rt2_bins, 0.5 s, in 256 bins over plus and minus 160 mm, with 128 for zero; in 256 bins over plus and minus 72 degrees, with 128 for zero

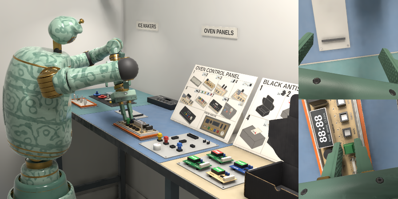R 420 -121 56, 15 -37 -91, -92 -39 0, 21. L 405 192 152, 3 -41 -91, -100 -7 0, 110. Base. Camera 228 -1875 556, 16 96 -23, 99 -16 0

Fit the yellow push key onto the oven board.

0 129 125 139 128 128 128 207 128 128 128 128 128 128 1 128 128 128
